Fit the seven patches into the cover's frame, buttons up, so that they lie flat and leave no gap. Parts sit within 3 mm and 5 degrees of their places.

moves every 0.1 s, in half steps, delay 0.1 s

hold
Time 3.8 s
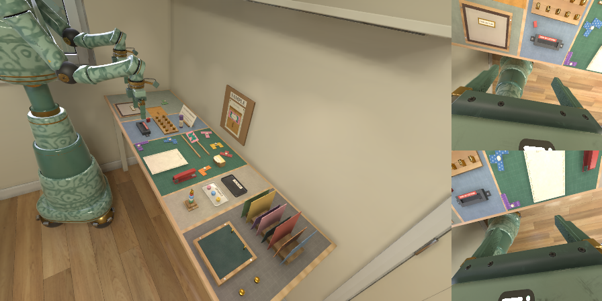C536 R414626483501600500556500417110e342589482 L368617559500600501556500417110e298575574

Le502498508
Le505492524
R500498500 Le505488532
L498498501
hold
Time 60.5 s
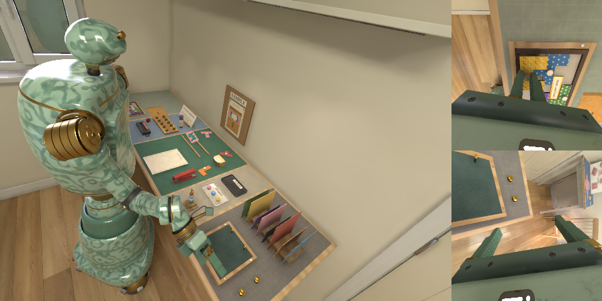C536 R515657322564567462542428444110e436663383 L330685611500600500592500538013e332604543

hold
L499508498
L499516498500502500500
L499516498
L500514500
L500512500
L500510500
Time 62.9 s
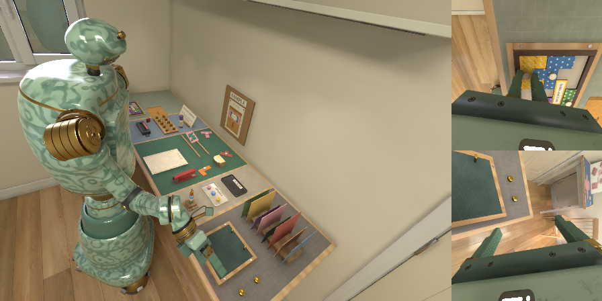C536 R515657322564567462542428444110e436663383 L330689610500600500593500537018e333606544

L561448454500530500500
L584454439499540498500
L596464429499546498500e471462467
L601472426498550499500e479474473
L600476424498550499500e486480481
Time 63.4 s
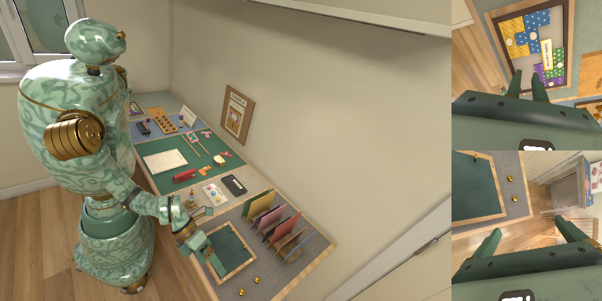C536 R515657322564567462542428444110e436664383 L346677598500600501599500511021e324594536

L602480423498550499500e493482492
L602482423498550499500e504486505
L604484422498552499500e510492514
L602486423499552498500e514492519
L601488421499552498500e524496530
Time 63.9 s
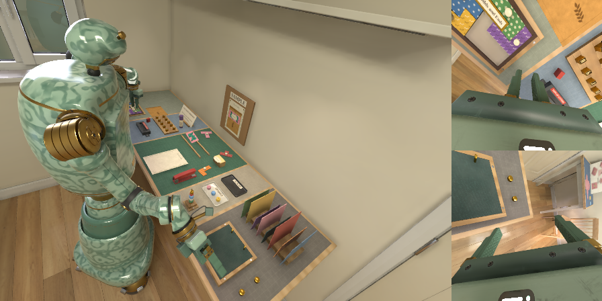C536 R515657322564567462542428444110e436663383 L373672579500600500594500466021e323589534

L601490421498550499500e534498542
L601490421498550501500e543500552
L601492421498552501500e558506560
L601492419499552498500e569508563
L598494418499550498500e585510566
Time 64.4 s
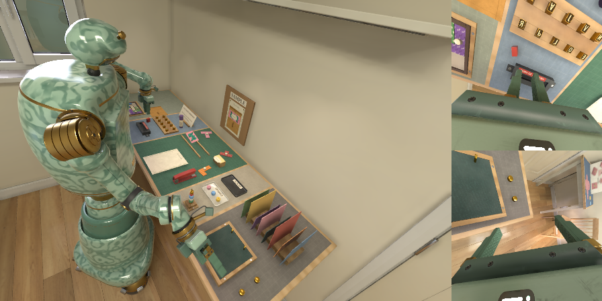C536 R515657322564567462542428444110e436663383 L399669558499600500569501427021e333589546

L596494418498550499500e602512567
L596496418498550499500e618514565
L596496418499550498500e630516557
L596496417499550498500
L596498417500550500500
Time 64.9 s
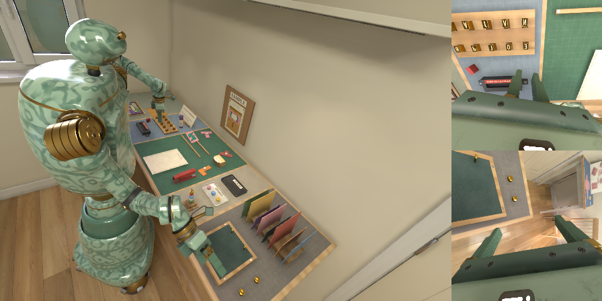C536 R515657323564567462542428444110e436664383 L424668537500600500529500404021e360592563

L595500415498550501500
L593500415498550499500
L593502415498550499500e652506483
L593504413499550498500
L593504413499552498500
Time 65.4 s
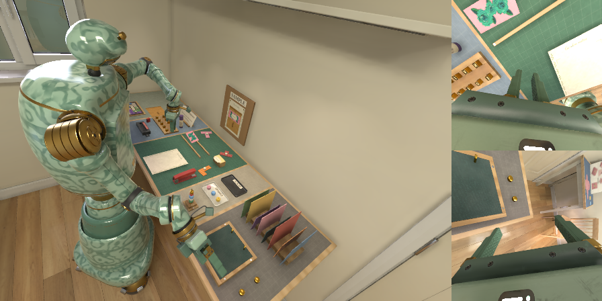C536 R515657323564567462542428444110e436664383 L449668515500600500484500401021e401596566

L593506413499552498500
L591506414499550498500
L591508414499550498500
L591512414498550499500
L590516412498550499500
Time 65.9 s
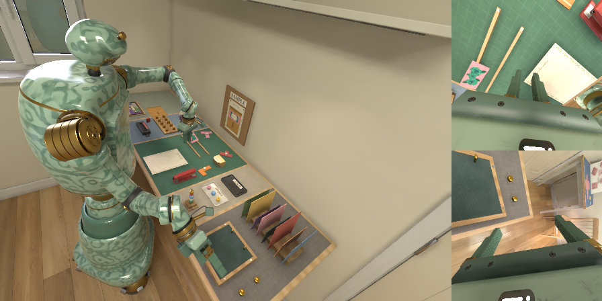C536 R515657322564567462542428444110e436664383 L473669492500600500442500419021e435598550

L589520414499548498500
L586524419499546498500
L575528431499540498500
L557534447499532498500
L538534467499522498500
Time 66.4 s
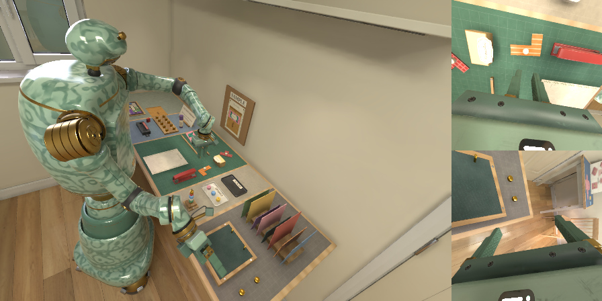C536 R515658322564567462542428444110e436664383 L495675470499600500413499450021e454605526

L517532487
L504522501
hold
L501502502499500498500
L500500500
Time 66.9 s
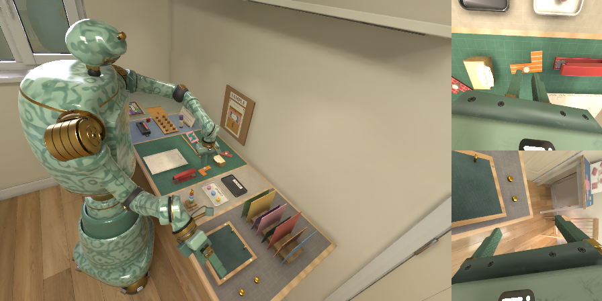C536 R515657322564567462542428444110e436664383 L500682466499600500409499459021e456610520

hold
hold
L499514502
L499528502
L498534501
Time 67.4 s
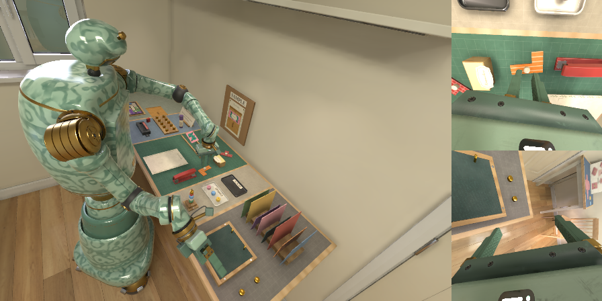C536 R515657322564567462542428444110e436664383 L500684466500600500409500459021e456611520

L500530500
L498524501
L498516501
L500512500
L500508500
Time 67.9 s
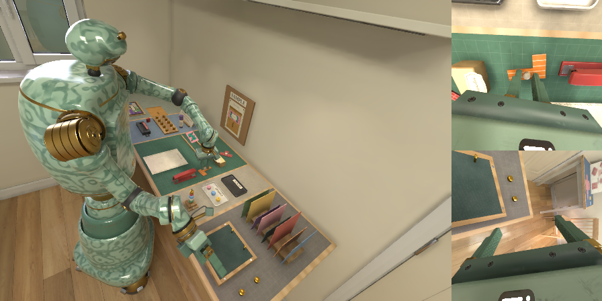C536 R515657322564567462542428444110e436664383 L500690466500600500409500459021e455615518

L500504500
L498502501500500500479
hold
hold
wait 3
L498486501
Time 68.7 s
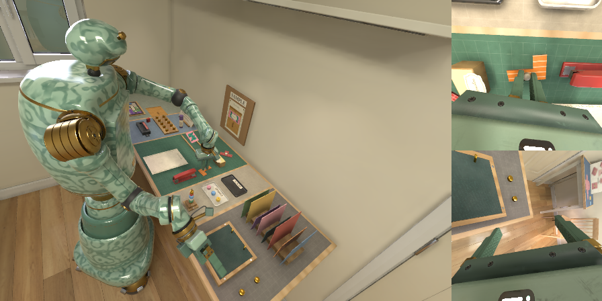C536 R515658322564567462542428444110e436664383 L501691466500600500409500459013e455616518

L495470504
L478454525500492500500
L455450551500486500500
L432458577500480500500
L417468592501474502500
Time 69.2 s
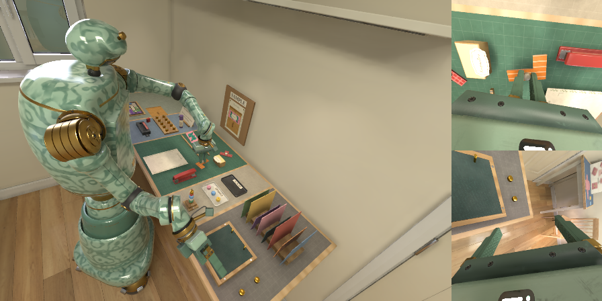C536 R515658322564567462542428444110e436664383 L494682473501600500412501453013e452611526

L409478599501472502500
L407482599501472502500
L405486600499470502500
L405488600499470502500
L402490599501472502500
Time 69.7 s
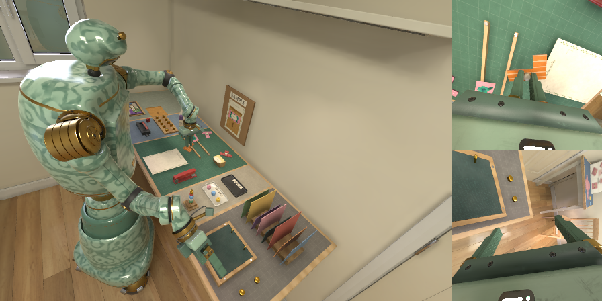C536 R515657322564567462542428444110e436664383 L471677499501600499427500432013e431604552

L402492597501472502500
L401492593501472502500
L399494593501470502500
L396496592501470502500
L394498591501472502500
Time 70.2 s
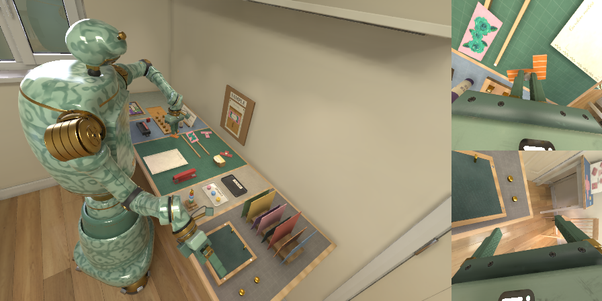C536 R515657322564567462542428444110e436664383 L446675523501600499446500416013e396598566

L393498587501472502500
L392498585501470502500
L393500581502470501500e366466459
L390500579502472501500e373472447
L388502578500472500500e383472437
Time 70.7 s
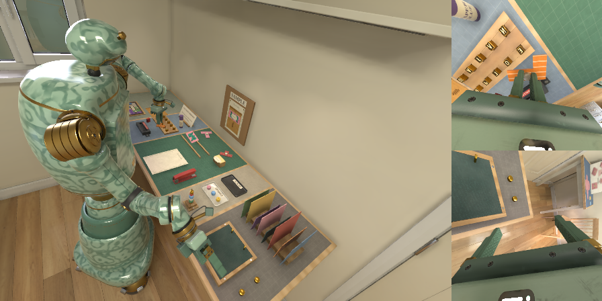C536 R515657322564567462542428444110e436664383 L418675545500600500470500405013e358589562

L387502576500472500500e403470435
L387504574501472502500e416474436
L384506573501472502500e428486436
L384506571501472502500e440490441
L383508569502472501500e453494447
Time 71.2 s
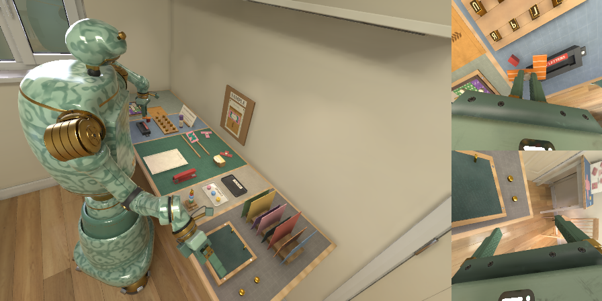C536 R515658322564567462542428444110e436664383 L388676565500600499495499400013e332583545

L384510567502472499500e461500455
L384512565500472500500e470510463
L385516562501472502500e483508478
L391520560501474502500e496502495
L409522551502478501500e501508502
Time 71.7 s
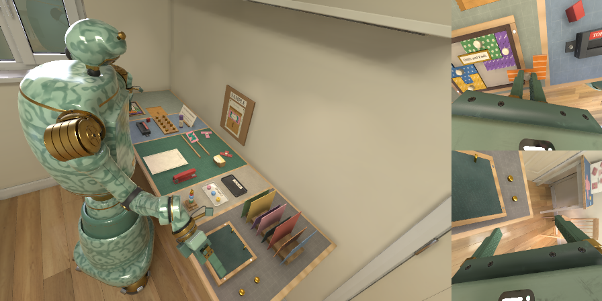C536 R515657322564567462542428444110e436664383 L357680582500600499521499402013e323583534

L430526538502484501500
L459526523502490501500
L483522512
L497512503
L500504500
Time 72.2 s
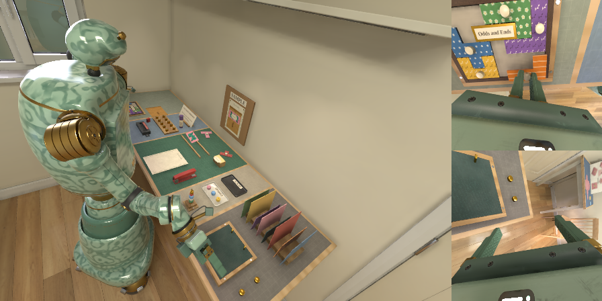C536 R515657322564567462542428444110e436664383 L345686589500600500531500405013e323588535

hold
hold
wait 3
L500504500
L502510501
L502514501
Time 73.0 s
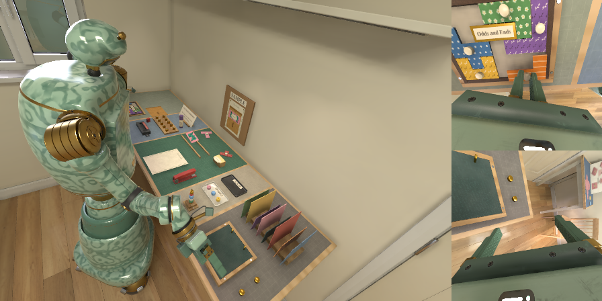C536 R515657322564567462542428444110e436664383 L345687589500600500531500405013e323588535

L500512500
L498510501
L500508500500498500500
L499504498
L501502498
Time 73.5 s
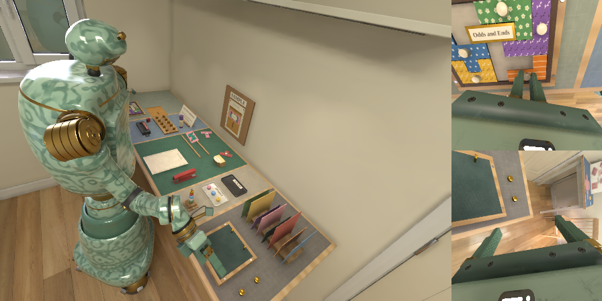C536 R515657322564567462542428444110e436664383 L345690589500600500531500405013e324590536

hold
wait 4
L498500499
hold
hold
L499500498500500500510
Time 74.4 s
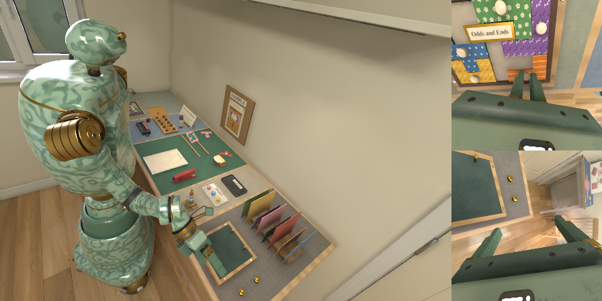C536 R515657322564567462542428444110e436664383 L345690589500600500531500405013e324590536

L499500498500500500505
hold
hold
L500496500500500500503
L500484500
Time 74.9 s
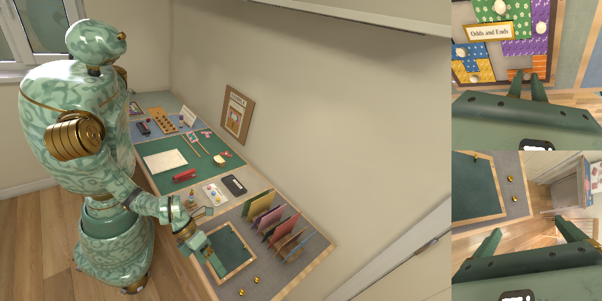C536 R515657322564567462542428444110e436664383 L345690589500600500531500405018e324590536

L504468499
L520446498500502500500
L544428495500504500500e501454496
L577424491498508501500e510450505
L603428488498510499500e522452518
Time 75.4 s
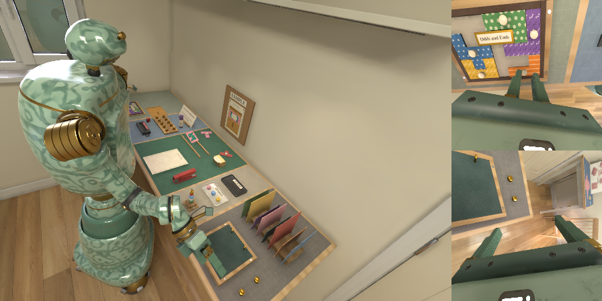C536 R515657322564567462542428444110e436664383 L349680588500600500530500405021e324583535

L619442485498512499500e535460531
L626454482500512500500e541472538
L630462479500512500500e547484544
L630468479499512498500e552492549
L630474479498512499500e557502552
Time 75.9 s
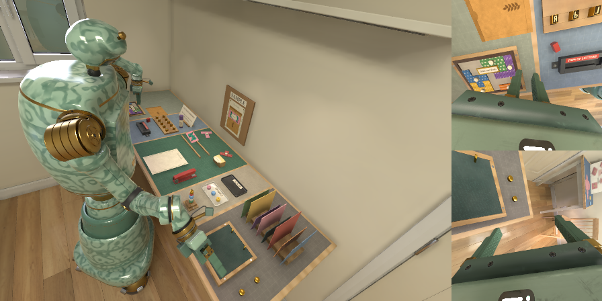C536 R515657322564567462542428444110e436664383 L379665584499600500520500402021e333574543

L631478477498514499500e564512554
L630484475499514498500e571520554
L630486473500512500500e575530553
L629490471500512500500
L631494471499512498500
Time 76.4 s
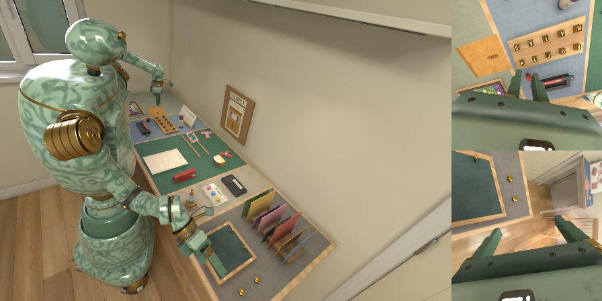C536 R515657322564567462542428444110e436663383 L413659578499600500509500400021e350577557

L631500469499514498500
L627502465500514500500
L627506464502514499500
L627510464501512498500
L626516462499512498500
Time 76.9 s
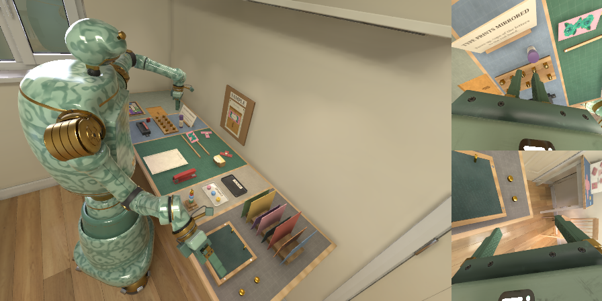C536 R515657322564567462542428444110e436663383 L447659570499600500497500400021e377591567

L624520462500512500500
L624526460502512499500e619546479
L620534461501512498500
L612544464501512498500
L601556467502512499500
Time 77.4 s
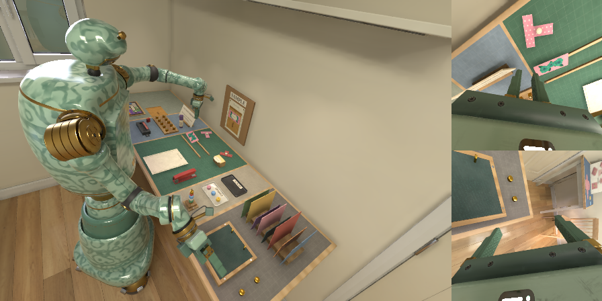C536 R515657322564567462542428444110e436663383 L480665560499600499486499401021e408605563

L574560475502508499500
L548560485501506498500
L520548496
L504534501
L499516504
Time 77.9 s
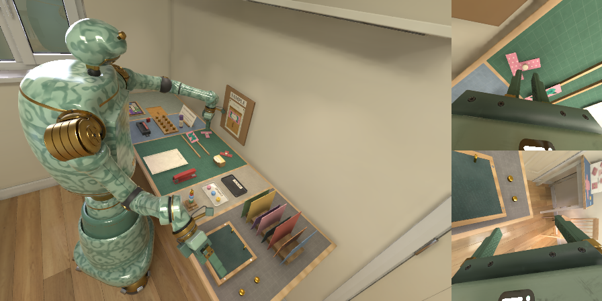C536 R515658322564567462542428444110e436663383 L497680554499600499479499402021e426614552

hold
hold
hold
L498500501
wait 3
L498512501
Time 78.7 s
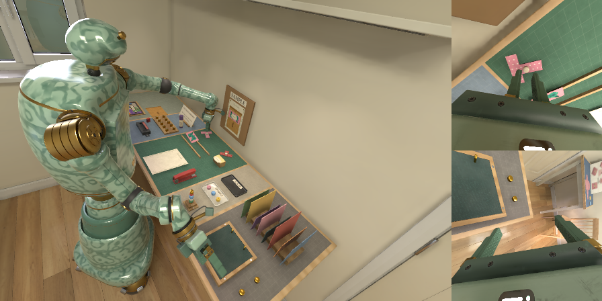C536 R515657322564567462542428444110e436663383 L497682554500600499479499402021e426615552

L498526501502500499500
L498532501
L499528502
L499522502
L500516500
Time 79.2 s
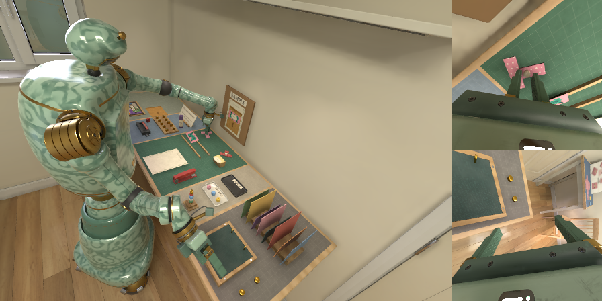C536 R515657322564567462542428444110e436663383 L497689555500600500479500402021e427618550

L500510500
L500506500
L500504500
hold
hold
